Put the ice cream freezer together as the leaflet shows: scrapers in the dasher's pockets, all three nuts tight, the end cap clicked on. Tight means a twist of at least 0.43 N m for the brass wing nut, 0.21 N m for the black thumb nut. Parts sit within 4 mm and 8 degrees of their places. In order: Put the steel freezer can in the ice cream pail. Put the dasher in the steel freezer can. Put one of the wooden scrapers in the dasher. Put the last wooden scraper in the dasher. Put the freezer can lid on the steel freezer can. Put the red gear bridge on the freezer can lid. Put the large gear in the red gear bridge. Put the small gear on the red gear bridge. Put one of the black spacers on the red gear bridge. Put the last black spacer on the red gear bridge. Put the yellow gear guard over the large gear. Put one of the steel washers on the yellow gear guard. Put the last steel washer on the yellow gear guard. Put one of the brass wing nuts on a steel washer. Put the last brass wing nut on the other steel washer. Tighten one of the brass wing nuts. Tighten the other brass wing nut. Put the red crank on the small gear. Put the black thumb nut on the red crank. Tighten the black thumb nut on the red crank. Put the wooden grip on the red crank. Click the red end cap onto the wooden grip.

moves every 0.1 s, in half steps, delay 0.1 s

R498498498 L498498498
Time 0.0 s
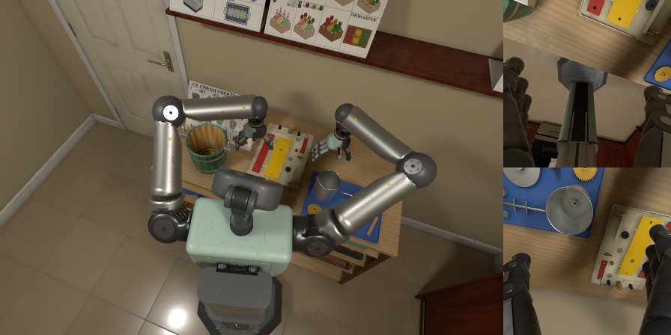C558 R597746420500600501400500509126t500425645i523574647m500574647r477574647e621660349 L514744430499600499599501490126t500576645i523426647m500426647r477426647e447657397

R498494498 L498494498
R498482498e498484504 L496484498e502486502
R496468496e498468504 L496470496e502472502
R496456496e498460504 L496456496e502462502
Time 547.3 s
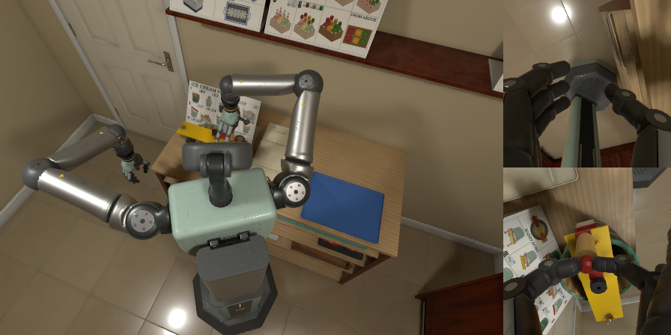C558 R489751457499600497449497414010t500484629i523586641m500512630r477584643e557659430 L380790421501600500575500566038t500529645i523473646m500473646r477473646e349689361

Ri500497502r500497501
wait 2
Rr500497501
R504498498i500501499r500497501
R502500498
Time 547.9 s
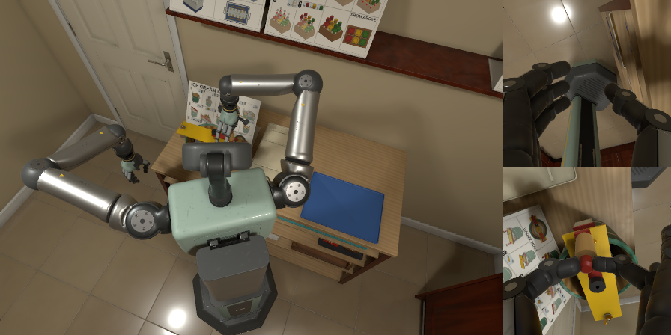C558 R488751457499600497449497414010t500484629i523584643m500512630r477580644e556658430 L380790421501600500575500566038t500529645i523473646m500473646r477473646e349689361

R502500498
R502500498i500498501
Rt500505497i500498501m500491495
Rt500502499i500499500m500497499
Rt500499500i500501500m500500501
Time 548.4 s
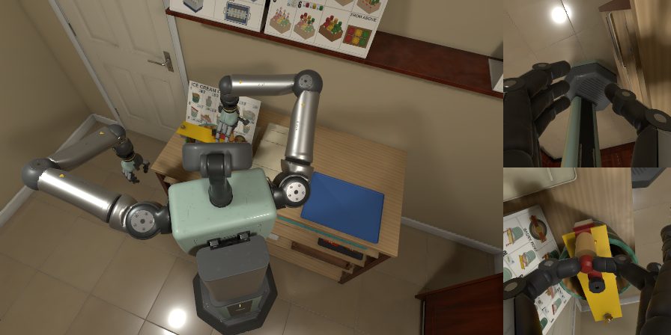C558 R488751457499600497449497414010t500484629i523583643m500512630r477578645e556659430 L381790421501600500575500566038t500529645i523473646m500473646r477473646e349689361

Rm500501500
Rt500499500
Rm500501499
Rt500497500m500503500
Rt500493500i500505496m500508499r500508496
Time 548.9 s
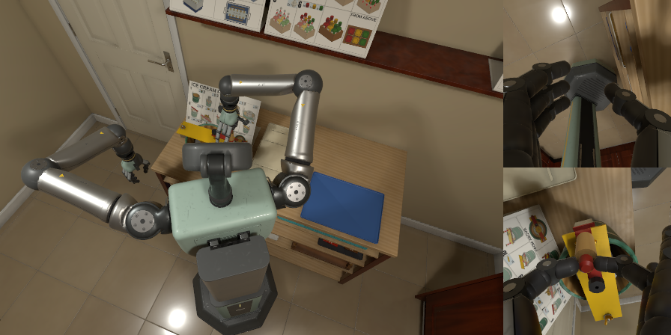C558 R488751457499600497449497414015t500482629i523584643m500515631r477578645e556659430 L381790421501600500575500566038t500529645i523473646m500473646r477473646e349689361

Rt500492501i500510493m500508500r500516491
Rt500496500m500505500r500517491
Rt500499500i500511492r500513492
Ri500510492r500510492
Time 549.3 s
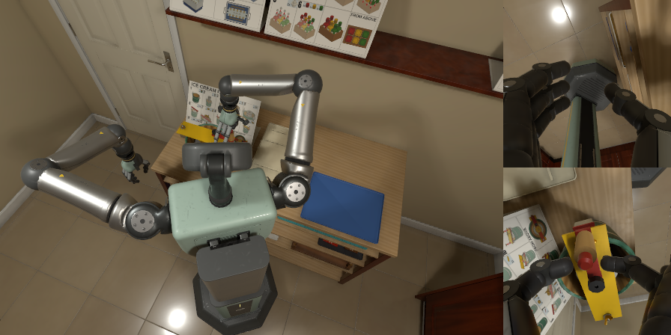C558 R488751457499600497449497414027t500476629i523594636m500521630r477595635e556659430 L381790421501600500575500566038t500529645i523473646m500473646r477473646e349689361

Rt500501500r500507494
Ri500505496
Ri500503498
hold
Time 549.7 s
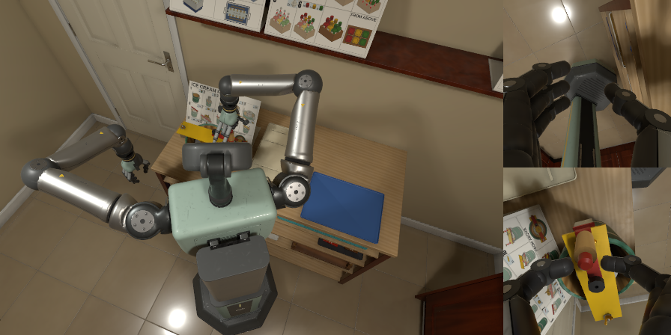C558 R488751457499600497449497414026t500477629i523603629m500521631r477602630e556659430 L381790421501600500575500566038t500529645i523473646m500473646r477473646e349689361

hold
R504500498i500501499
R506500498t500502500i500501499m500498500
R506500498t500505500m500495500
hold
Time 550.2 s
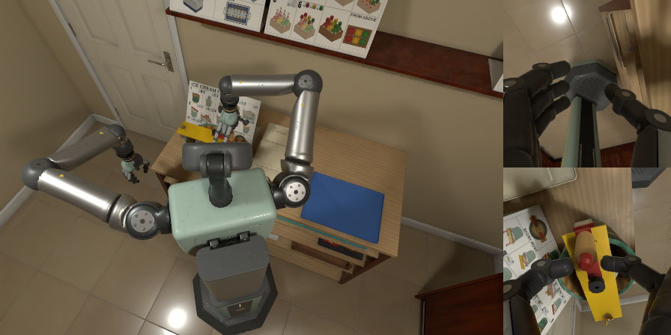C558 R488751457499600497449497414025t500478629i523601631m500521631r477602630e556659430 L381790421501600500575500566038t500529645i523473646m500473646r477473646e349689361

Rt500504500m500495500
Rt500503500m500495500
Rt500503500m500495500
Rt500503500m500495500
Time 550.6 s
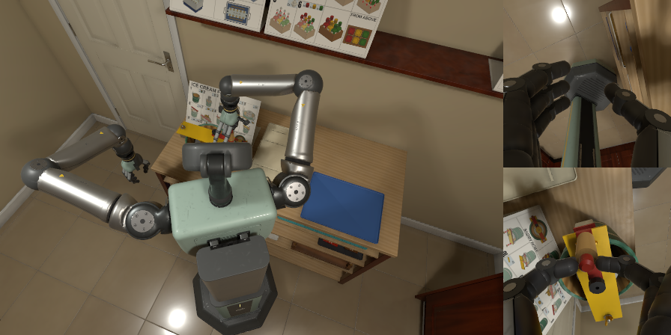C558 R488751457499600497449497414015t500482629i523601631m500515631r477602630e556659430 L381790421501600500575500566038t500529645i523473646m500473646r477473646e349689361

Rt500500499m500498499
Rt500502497i500499500m500494496r500497502
Rt500505496i500497503m500490494r500494505
Rt500507496i500494505m500489494r500494505
Rt500508497i500494505m500489495r500494505
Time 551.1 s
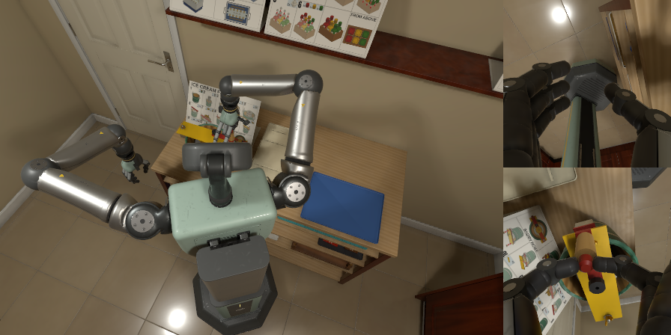C558 R488751457499600497449497414011t500483628i523597634m500512630r477598632e556659430 L381790421501600500575500566038t500529645i523473646m500473646r477473646e349689361

Ri500494505r500494505
Ri500495504r500493505
Ri500496503m500489494r500493504
Rm500488494r500493504
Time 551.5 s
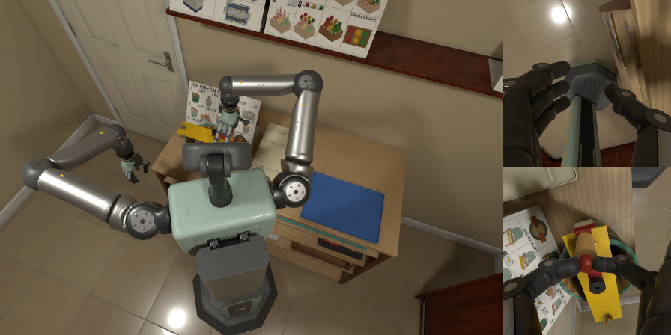C558 R488751457499600497449497414010t500484628i523591639m500512630r477591638e556659430 L381790421501600500575500566038t500529645i523473646m500473646r477473646e349689361

R502496500r500493504
R502494500r500493504
R502492500
R504492502r500495502
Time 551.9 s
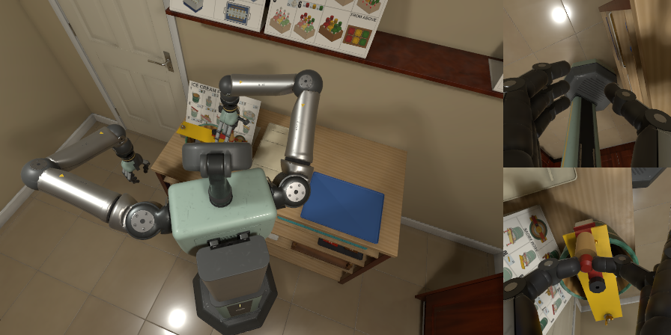C558 R488751457499600497449497414010t500484629i523589640m500512630r477583643e556659430 L380790421501600500575500566038t500529645i523473646m500473646r477473646e349689361

R504494500
Rt500507496i500499500r500497501
hold
hold
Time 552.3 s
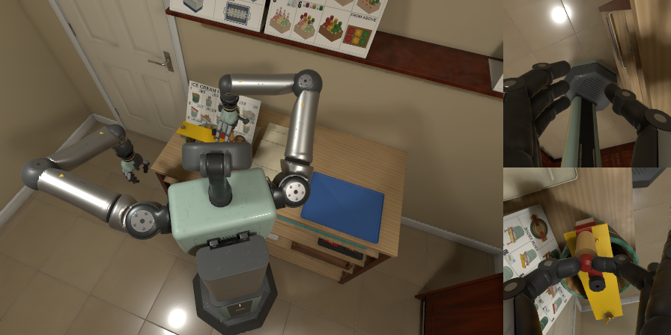C558 R488750458499600497449497414010t500484629i523588641m500512631r477579645e556658430 L380790421501600500575500566038t500529645i523473646m500473646r477473646e349689361

Ri500496502
Ri500494503m500488493
R504498498
R504500498i500495503
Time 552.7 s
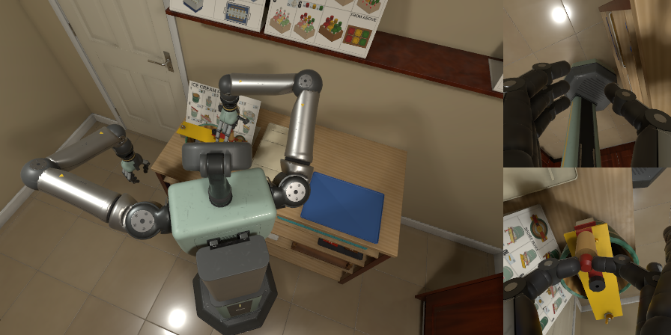C558 R488750458499600497449497414010t500484629i523583643m500512631r477578645e556658430 L380790421501600500575500566038t500529645i523473646m500473646r477473646e349689361

R502502498i500495502
hold
hold
Rt500503498i500501500m500494497
Rt500500501i500503499m500499500
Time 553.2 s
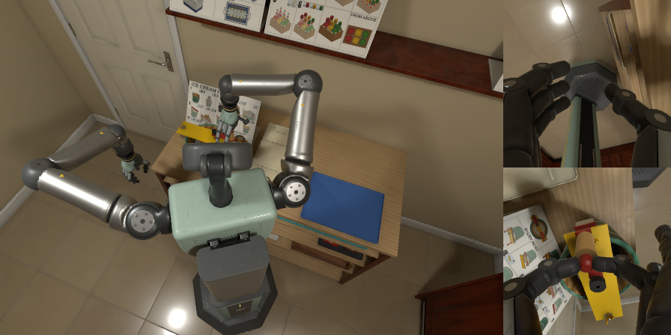C558 R488751458499600497449497414010t500484629i523578645m500512631r477578645e556659430 L381790421501600500575500566038t500529645i523473646m500473646r477473646e349689361

Rt500499500m500501500
Ri500501500
Rt500499499m500501499
Rt500499499
Rt500495500i500501499m500505500r500502499
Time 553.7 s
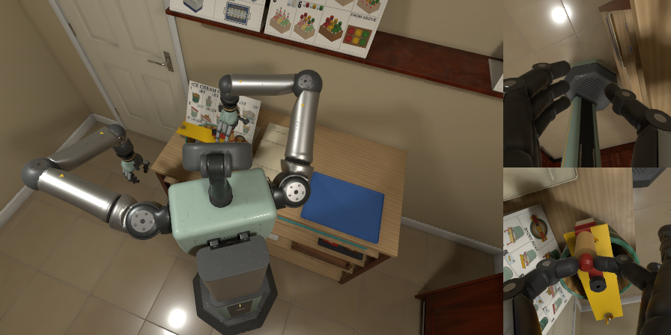C558 R488751458499600497449497414015t500482629i523581644m500514631r477578645e556659430 L381790421501600500575500566038t500529645i523473646m500473646r477473646e349689361

Rt500492500i500510494m500509500r500512494
Rt500494500i500516490m500507500r500514492
Rt500498500i500516489m500504500r500514492
Ri500511492r500513491
